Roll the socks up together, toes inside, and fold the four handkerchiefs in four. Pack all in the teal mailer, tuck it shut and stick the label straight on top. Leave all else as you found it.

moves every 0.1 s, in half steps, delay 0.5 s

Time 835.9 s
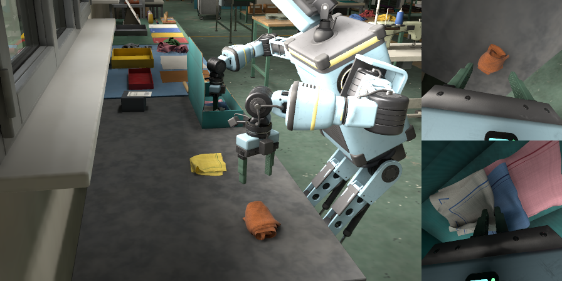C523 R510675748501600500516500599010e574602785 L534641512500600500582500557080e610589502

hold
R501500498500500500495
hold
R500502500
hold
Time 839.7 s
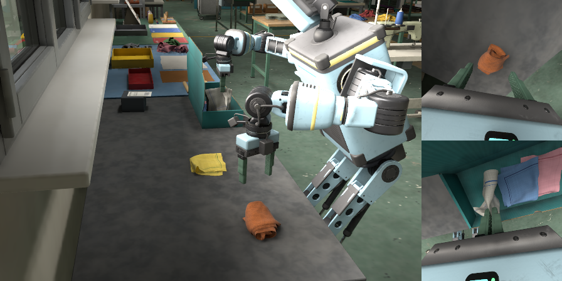C523 R517643724500600500486500599003e566599782 L534641512500600500582500557080e610589502

hold
hold
hold
hold
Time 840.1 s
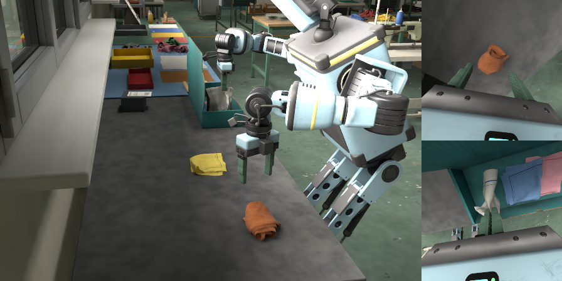C523 R518641721500600500483500599003e564599781 L534641512500600500582500557080e610589502

hold
hold
hold
hold
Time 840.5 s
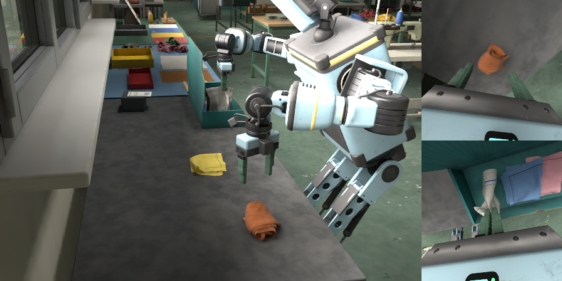C523 R518641721500600500483500599003e564599781 L534641512500600500582500557080e610589502

hold
hold
hold
hold
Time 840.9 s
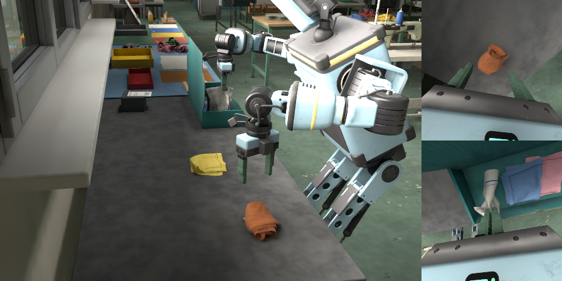C523 R518641721500600500483500599003e564599781 L534641512500600500582500557080e610589502

hold
R500506492488498499500
R501514484478498496500
R502516480476500495500
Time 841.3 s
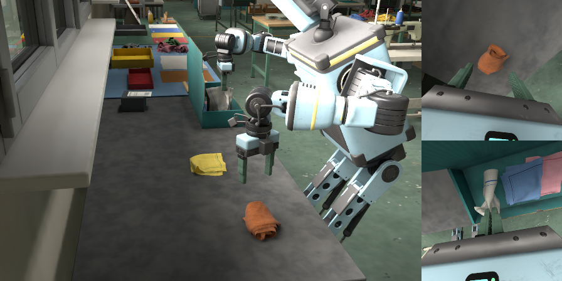C523 R518641721500600500483500599003e564599781 L534641512500600500582500557080e610589502

R502514480476500495500
R502514480476500497500
R501516482476500497500
R502520492484500497500
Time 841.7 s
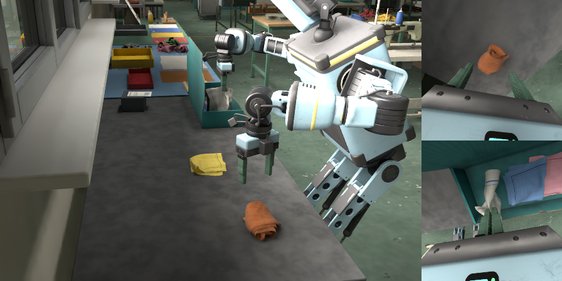C523 R518643719501600492482508598003e566599781 L534641512500600500582500557080e610589502

R499524502
R500526506
R499526510
R497522516498500499500
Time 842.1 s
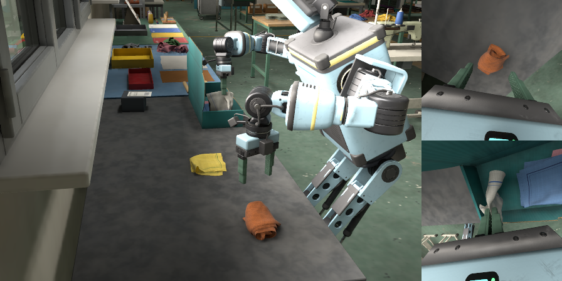C523 R518646715504597475483525595003e569600783 L534641512500600500582500557080e610589502

R496518522
R495516524496500499500
R495514524494500498500
R496514528492500500500
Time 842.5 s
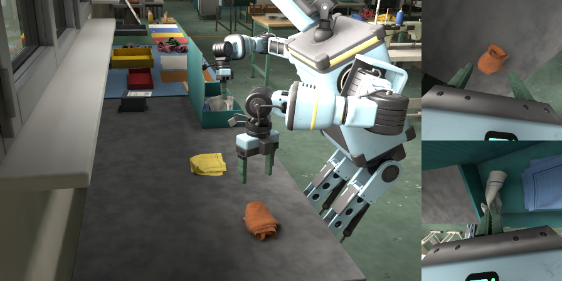C523 R518652716505596473483528595003e571600784 L534641512500600500582500557080e610589502

R495514532490500499500
R494514534490500497500
R494514534490500499500
R495516532488500499500
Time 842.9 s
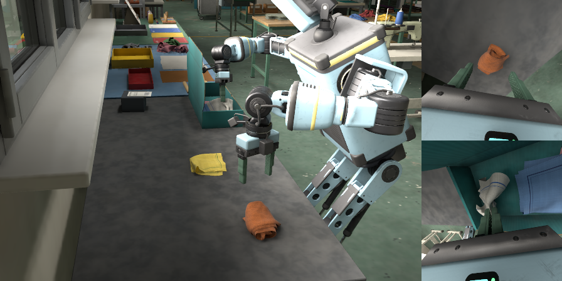C523 R517655720505595470483530594003e573600785 L534641512500600500582500557080e610589502

R495518532488500499500
R495518532490500497500
R494518534490500497500
R493516531488500499500
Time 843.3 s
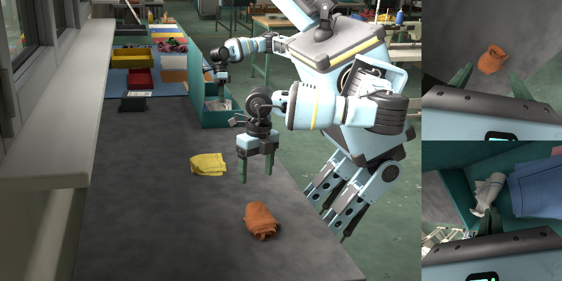C523 R516658727506593463484537591003e577599786 L534641512500600500582500557080e610589502

R496518528488500499500
R497518526490500497500
R497518526490500497500
R495520524490500499500
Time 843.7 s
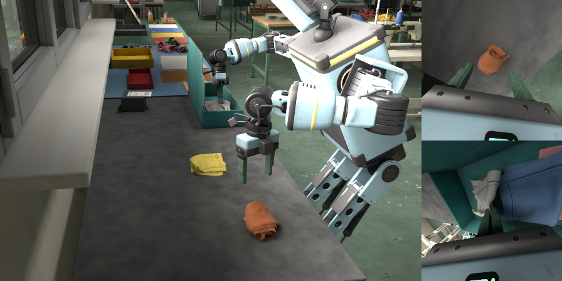C523 R515662735508589455484546587003e580599787 L534641512500600500582500557080e610589502

R496522520492500500500
R497522518494500498500
R497520516494500498510
R499510512
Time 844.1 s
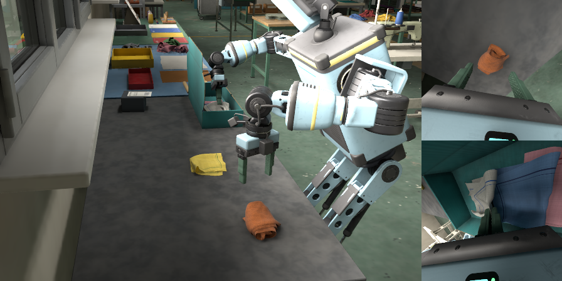C523 R514665740509585448485553584003e580599787 L534641512500600500582500557080e610589502

R500500508500500500524
R498496506
R499494504502500501514
R499494504
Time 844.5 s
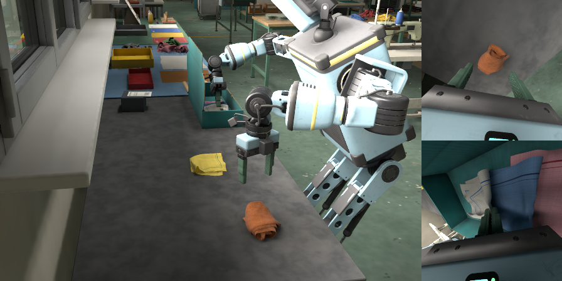C523 R513670745510581443485558580003e579601787 L534641512500600500582500557080e610589502

R499492504504500501500
R499476504510500501500
R499460504516500503500
R498452506518500503500
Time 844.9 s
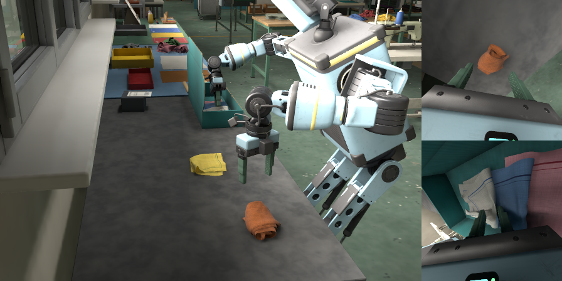C523 R513670746510581443485558580034e579601787 L534641512500600500582500557080e610589502

R498450506520500504500
R499450504520500504500
R500452500520500504500
R501454484522500504500
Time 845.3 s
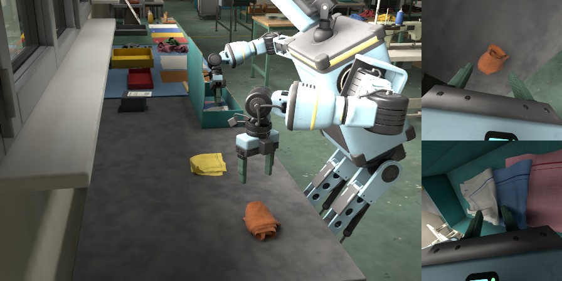C523 R512666747509584447485554583041e580600787 L534641512500600500582500557080e610589502

R500454465522500504500
R501456452522500502500
R501456452524500503500
R501456452524500505500
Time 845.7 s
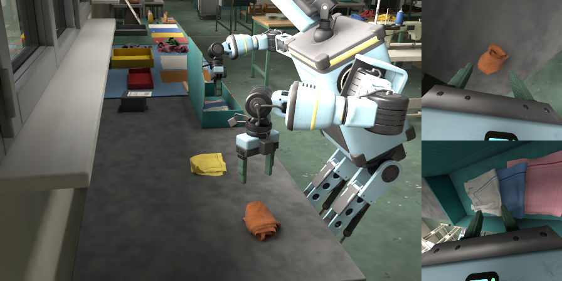C523 R512654748506592462483538591041e582596788 L534641512500600500582500557080e610589502

R501458454522500504500e458500486
R500474473514500502500
R500492492
hold
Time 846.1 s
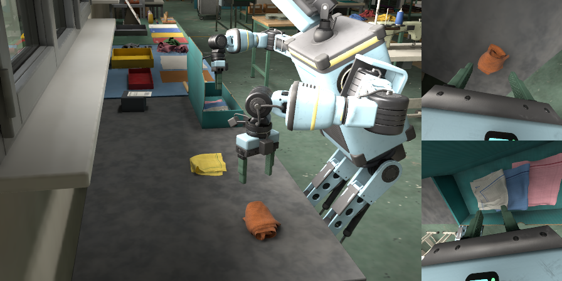C523 R513646740504597477483524596041e580597787 L534641512500600500582500557080e610589502

hold
R497518489502500501497e490520497 Le499514498
R494538479506500502494
R490546476506500500500
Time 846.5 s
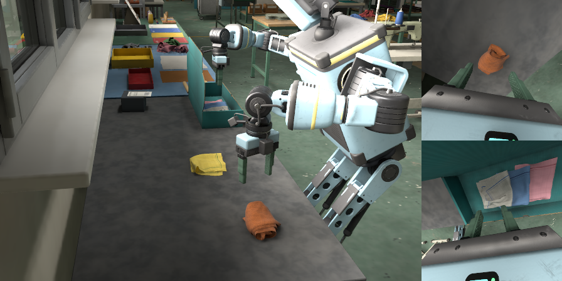C523 R513639733501600490482510598041e572597784 L534641512500600500582500557080e610588502

R490540478506500502500
R494546477506500502500
R494546477508500502496
R492544477508500502500
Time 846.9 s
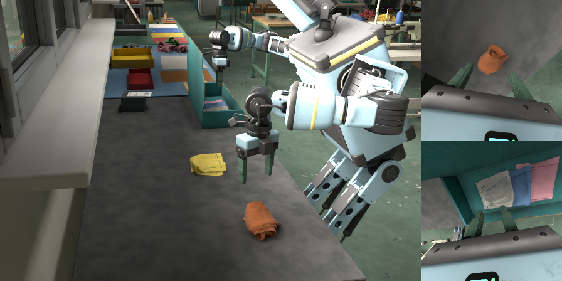C523 R513643731501600492482508598035e570601783 L534642512500600500582500557080e610590502

R492544477506500500500
R495548482
R496550486
R497550489
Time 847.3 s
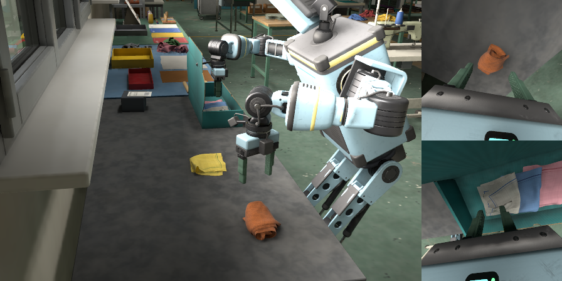C523 R511653726500600497482503598031e565604781 L534641512500600500582500557080e610590502

R497550489
R498536493
R499522498
R501518498
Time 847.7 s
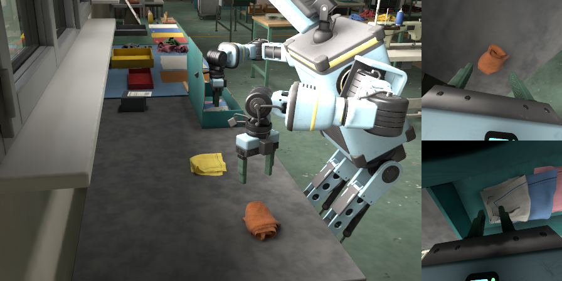C523 R509663722500600500482500598031e561608778 L534641512500600500582500557080e610590502

R500516500e498498499
R500510500
hold
hold
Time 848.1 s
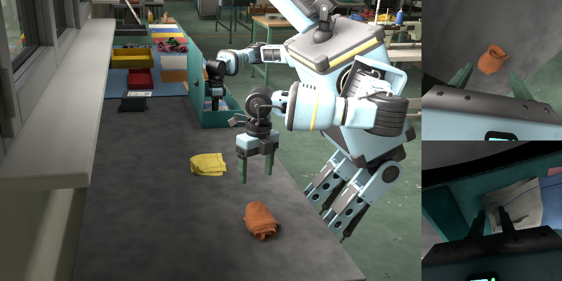C523 R509671721500600500482500598031e560611777 L534641512500600500582500557080e610590502

R500500500499500502490
R500500500500500500490
hold
R498498499500500500504
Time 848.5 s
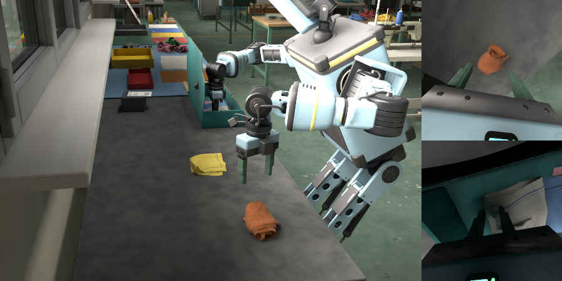C523 R509673721500600500482500598031e560611777 L534641512500600500582500557080e610590502

hold
R500500500500500500490
R500500500500500500494
hold
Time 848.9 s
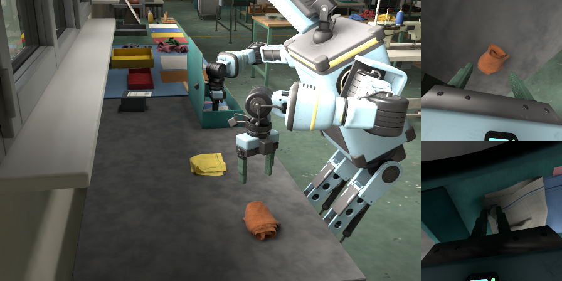C523 R509673721500600500482500598021e560611777 L534641512500600500582500557080e610590502

R500500500
R500500500500500500493
hold
hold
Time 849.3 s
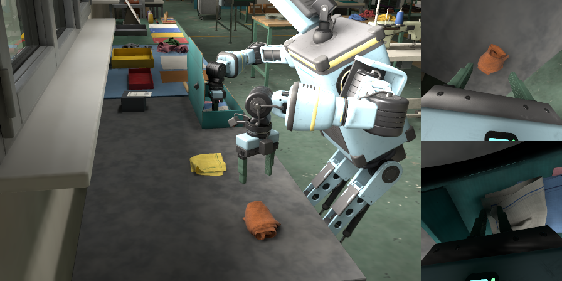C523 R509673721500600500482500598018e560611777 L534641512500600500582500557080e610590502

hold
R500500500500500500495
hold
R500500500500500500505
hold
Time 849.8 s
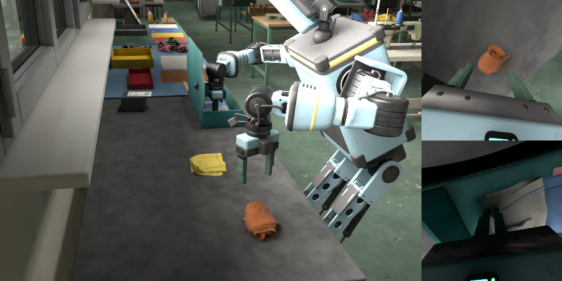C523 R509673721500600500482500598012e560611777 L534641512500600500582500557080e610590502

R500500500500500500495
hold
hold
hold
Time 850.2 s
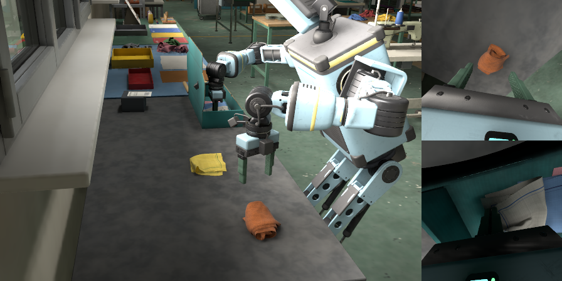C523 R509673721500600500482500598003e560611777 L534641512500600500582500557080e610590502

hold
hold
hold
hold
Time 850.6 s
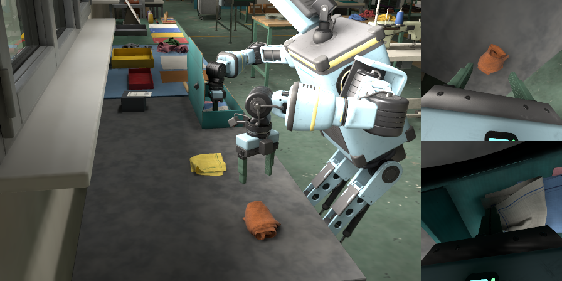C523 R509673721500600500482500598001e560611777 L534641512500600500582500557080e610590502

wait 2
R496498499
R491496495
R487494494
R488494497502500501500
R488496497
R489496495
R488500497
R488504497
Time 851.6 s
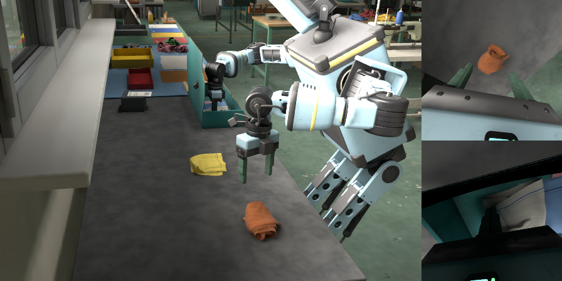C523 R507673720500600500482500598001e559611777 L534641512500600500582500557080e610590502

R487506496
R487506496
R487504496
R488504497
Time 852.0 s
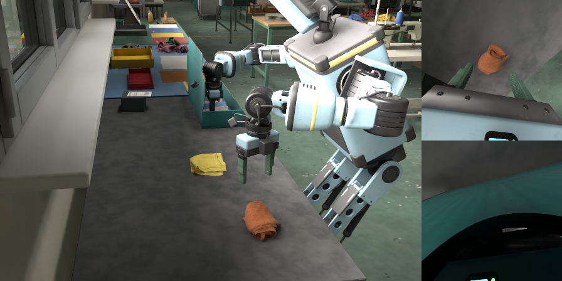C523 R505672719500600500482500598001e557612775 L534641512500600500582500557080e610590502

hold
hold
hold
R501500498500500500510
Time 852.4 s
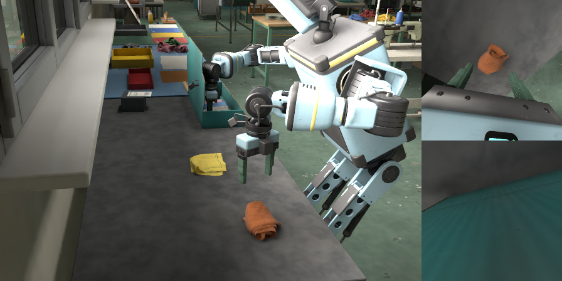C523 R502673718500600500482500598001e555613773 L534641512500600500582500557080e610590502

R502498499500500500519
hold
R504496501500500500505
R510482503
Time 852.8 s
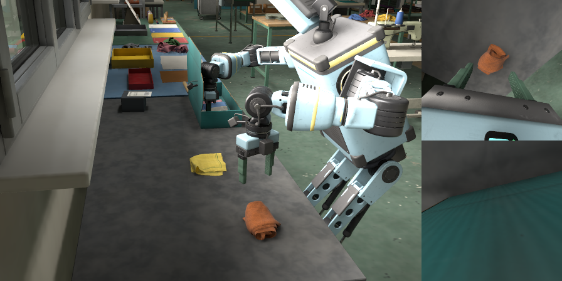C523 R501673718500600500482499598001e554614773 L534641512500600500582500557080e610590502

R517468505500500500505
R520462504
R520460502500500500504
R521452498
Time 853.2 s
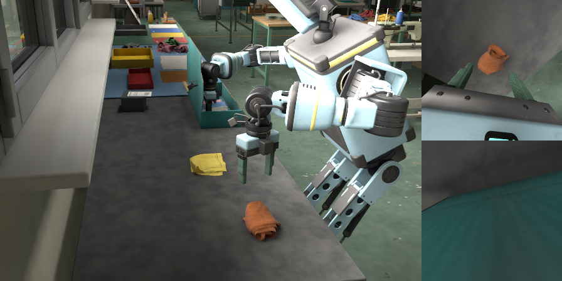C523 R501673718500600500482499598025e554613773 L534641512500600500582500557080e610590502

R523444492
R524438488
R524438488500500500506
R524436488
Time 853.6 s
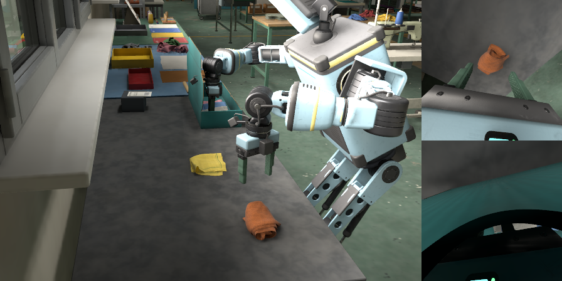C523 R505665719499600501482499598034e557610775 L534641512500600500582500557080e610590502

R524442490e496478499
R514464494
hold
hold
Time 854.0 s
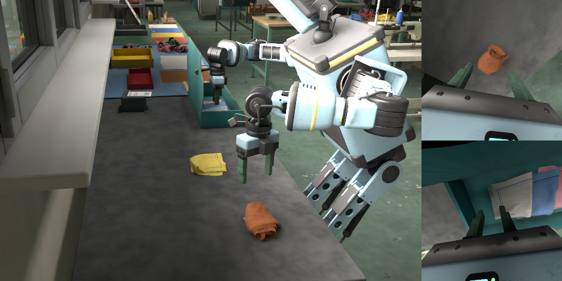C523 R511652717499600501482499598040e558607776 L534641512500600500582500557080e610590502

hold
R506498471
R511496441498500499503
R512496429
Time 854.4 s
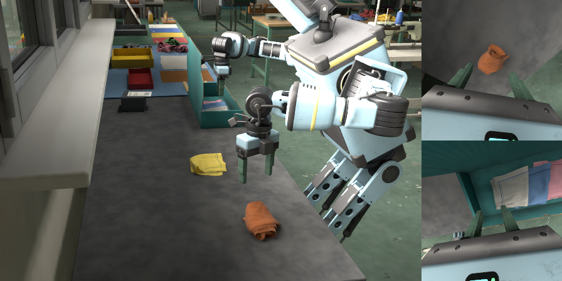C523 R514644715499600501482499598040e557604776 L534641512500600500582500557080e610590502

R512496431
R513496433
R513494433
R511494432499500498500e454500449
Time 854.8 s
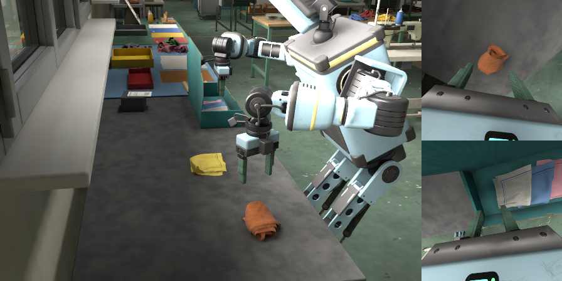C523 R515644711499600500482499598041e556604775 L534641512500600500582500557080e610590502

R512496431499500498504e456492450
R514496431e460484453
R514496431e461478449
R511496432e462482443
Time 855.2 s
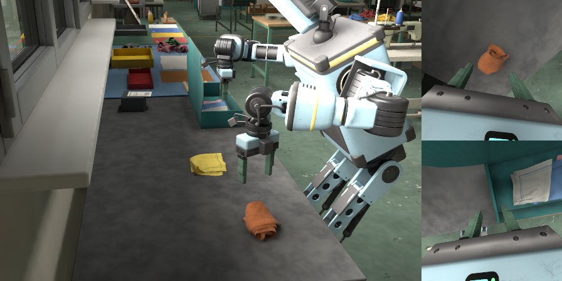C523 R517643696499600500482500598043e546607767 L534641512500600500582500557080e610590502

R509498432e465492442
R499504431
R486510427
R480514425
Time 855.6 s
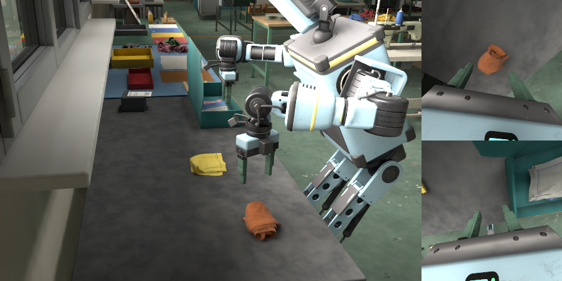C523 R520642680500600500482500598047e534604753 L534641512500600500582500557080e610590502

R480514425
R480514427
R480514427
R480514427
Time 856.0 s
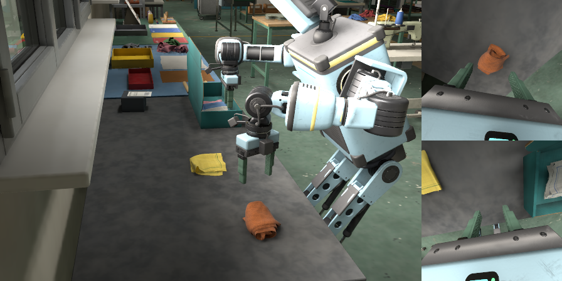C523 R520642664500600500482500598047e526604739 L534641512500600500582500557080e610590502

R478516427
R475520436e494500442
R471526448
R470528452
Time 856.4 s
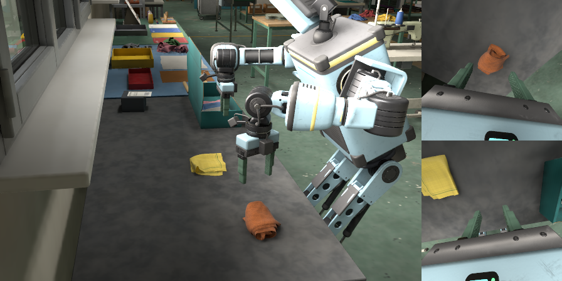C523 R515646648501600500482500598047e522605723 L534641512500600500582500557080e610590502

R470528452
R470528454
R470528454
R470530452
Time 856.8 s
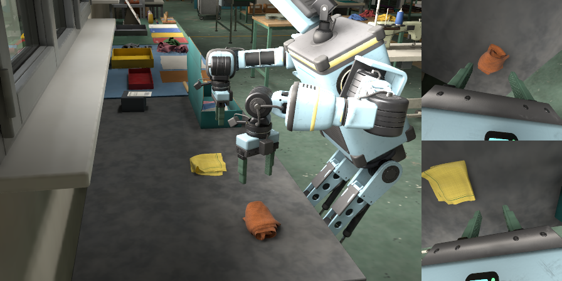C523 R510650634501600500482500598047e520606709 L534641512500600500582500557080e610590502

R472526454
R483516472
hold
hold
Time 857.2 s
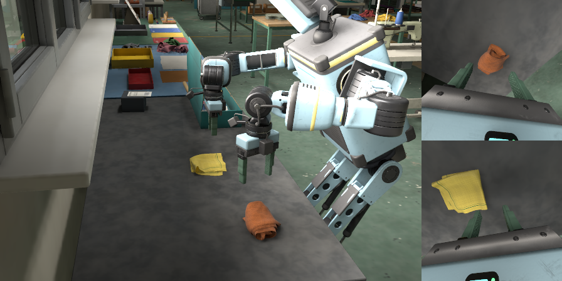C523 R503656624501600500482500598047e521608698 L534641512500600500582500557080e610590502

R499500502
R498504499
R494520498
R490538499
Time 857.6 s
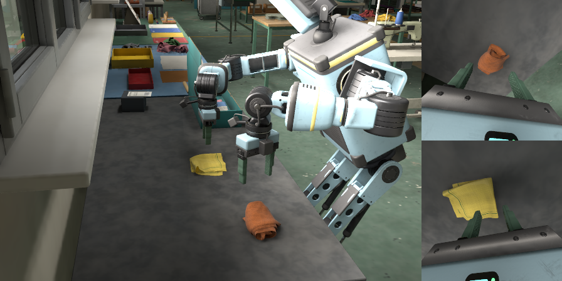C523 R499660618501600500482500598047e522609690 L534641512500600500582500557080e610590502

R488548499502500501500
R486546498501502502500
R492538498
R498528501
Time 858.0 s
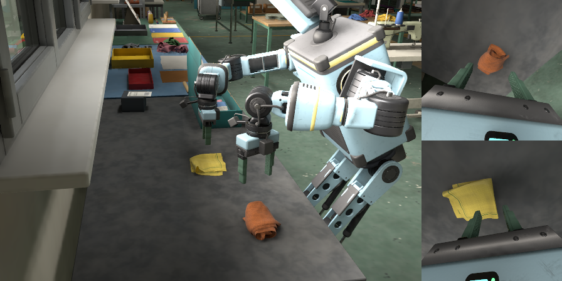C523 R499662618500600499482501598047e523610690 L534641512500600500582500557080e610590502

R500522500e501504498
R500522500
hold
R500504500
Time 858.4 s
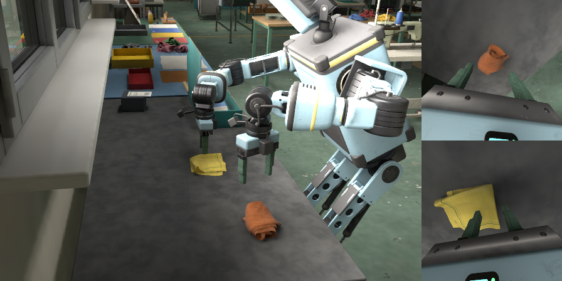C523 R497670617500600500483500599047e524614689 L534641512500600500582500557080e610590502

hold
hold
R500502500
hold
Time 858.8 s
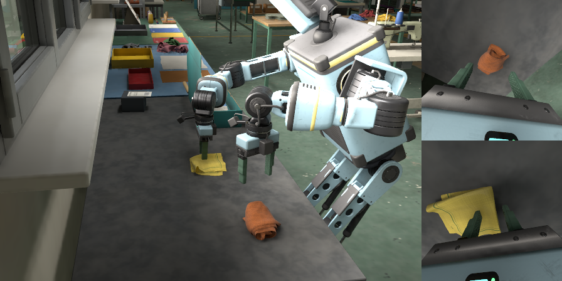C523 R496675617500600500483500599047e524616688 L534641512500600500582500557080e610590502

R500504500
R500504500
R500504500
R500504500
R500506500
hold
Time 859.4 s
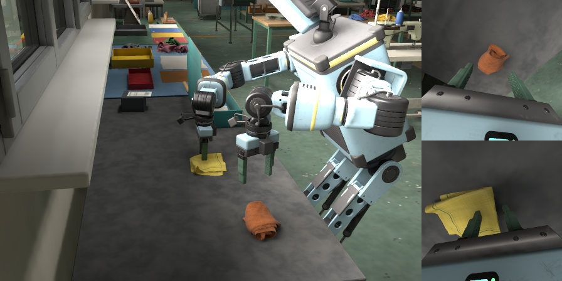C523 R496676617500600500483500599047e524616688 L534641512500600500582500557080e610590502

R500504500500500500495
R501504498
R501504496500500500491
R501502496
